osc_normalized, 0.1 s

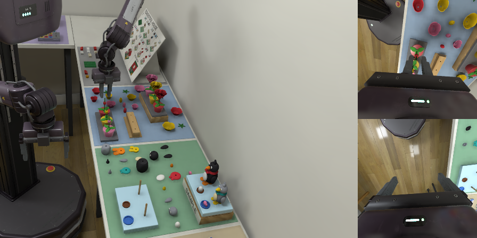R 390 -224 174, 0 0 -100, 71 71 0, 110. L 257 227 128, 0 -1 -100, 55 83 -1, 21. Base. Camera 1048 -773 975, -32 74 -59, 85 49 16

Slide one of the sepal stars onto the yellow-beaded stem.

[0.000, 0.000, 0.000, 0.000, 0.000, 0.000, -1.00, -0.038, 0.080, 0.020, 0.000, 0.000, -0.107, 0.21, 0.000, 0.000, 0.000]
